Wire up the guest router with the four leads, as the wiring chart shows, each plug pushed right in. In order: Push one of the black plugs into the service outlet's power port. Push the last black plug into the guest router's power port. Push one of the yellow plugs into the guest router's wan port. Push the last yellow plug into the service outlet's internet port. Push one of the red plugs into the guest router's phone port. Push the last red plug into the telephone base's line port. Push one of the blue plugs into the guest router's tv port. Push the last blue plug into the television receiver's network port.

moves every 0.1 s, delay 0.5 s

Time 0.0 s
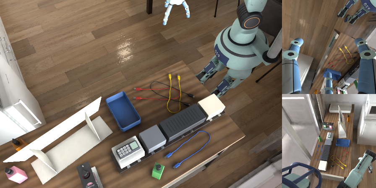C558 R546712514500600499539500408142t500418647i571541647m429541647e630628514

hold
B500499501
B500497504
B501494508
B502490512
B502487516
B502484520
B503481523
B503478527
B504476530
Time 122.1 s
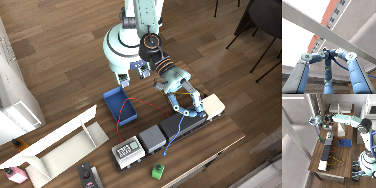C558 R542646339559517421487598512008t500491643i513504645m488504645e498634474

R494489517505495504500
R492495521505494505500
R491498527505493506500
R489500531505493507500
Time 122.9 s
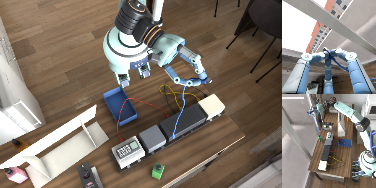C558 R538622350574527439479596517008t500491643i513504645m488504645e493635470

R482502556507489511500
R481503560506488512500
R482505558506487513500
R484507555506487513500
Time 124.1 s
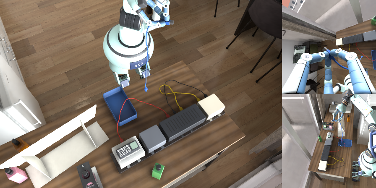C558 R520630412570569481433572518008t500491643i513504645m488504645e495626499

R498516513501493507500
R499511508501495506500
R500506504500497504500
hold
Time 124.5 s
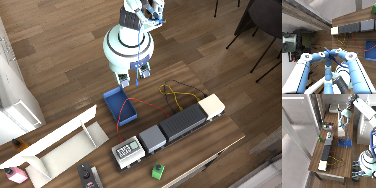C558 R516643427561579493421561509008t500491643i513504645m487504645e498625510

hold
hold
hold
hold
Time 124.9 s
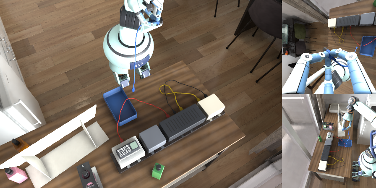C558 R514651434552585500415552501008t500491643i513504645m487504645e499625515

hold
hold
hold
hold
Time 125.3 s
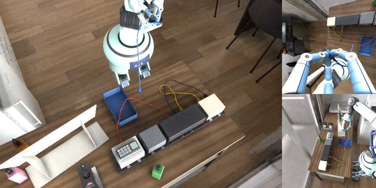C558 R515651434551586500414551501008t500491643i513504645m487504645e498625515

hold
hold
hold
hold
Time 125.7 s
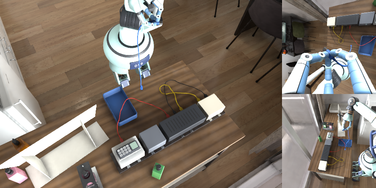C558 R515651434551586500414551501008t500491643i513504645m487504645e498625515

hold
hold
hold
hold
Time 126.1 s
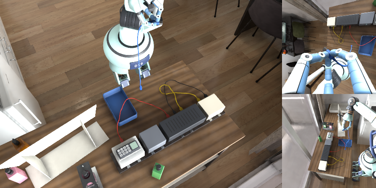C558 R515651434551586500414551501008t500491643i513504645m487504645e498625515

hold
hold
hold
hold
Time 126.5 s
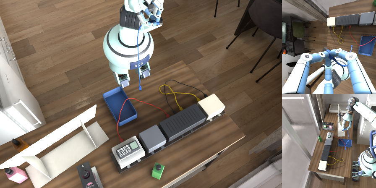C558 R515651434551586500414551501008t500491643i513504645m487504645e498625515

hold
hold
hold
hold
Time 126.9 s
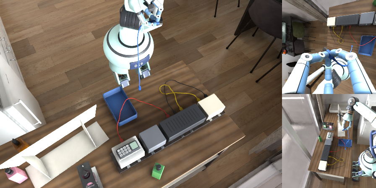C558 R515651434551586500414551501008t500491643i513504645m487504645e498625515

hold
hold
hold
hold
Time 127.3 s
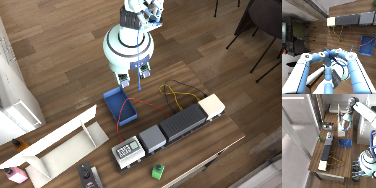C558 R515651434551586500414551501008t500491643i513504645m487504645e498625515

hold
hold
hold
hold
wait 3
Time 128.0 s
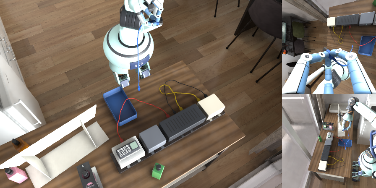C558 R515651434551586500414551501008t500491643i513504645m487504645e498625515

hold
Ri492498496
hold
hold
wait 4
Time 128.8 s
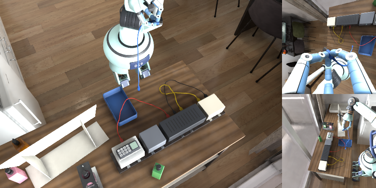C558 R515651434551586500414551501008t500491643i513504645m488504645e498625515

hold
hold
hold
hold
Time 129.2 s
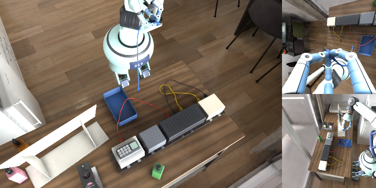C558 R515651434551586500414551501008t500491643i513504645m488504645e498625515

hold
hold
hold
hold
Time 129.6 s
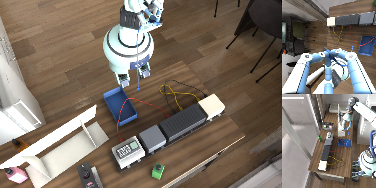C558 R515651434551586500414551501008t500491643i513504645m488504645e498625515

hold
hold
hold
hold
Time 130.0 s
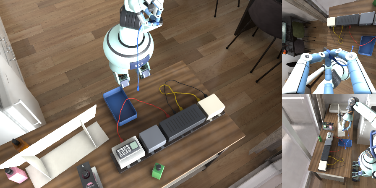C558 R515651434551586500414551501008t500491643i513504645m488504645e498625515

hold
hold
hold
hold
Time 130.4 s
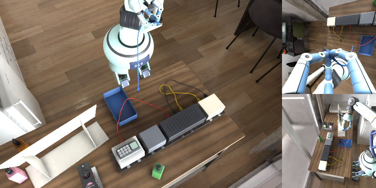C558 R515651434551586500414551501008t500491643i513504645m488504645e498625515

hold
hold
hold
hold
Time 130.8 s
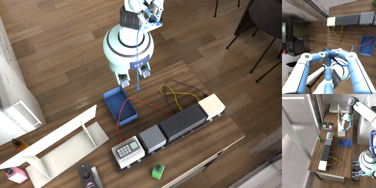C558 R515651434551586500414551501008t500491643i513504645m488504645e498625515

Ri491499497
hold
hold
hold
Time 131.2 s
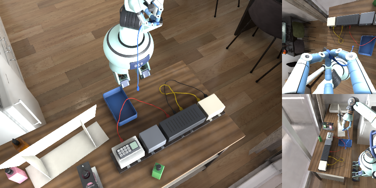C558 R515651434551586500414551501008t500491643i513504645m488504645e498625515

hold
hold
hold
hold
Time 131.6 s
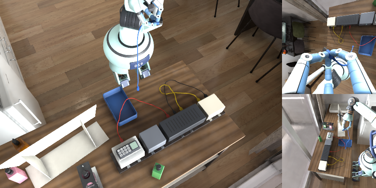C558 R515651434551586500414551501008t500491643i513504645m488504645e498625515

hold
hold
hold
hold
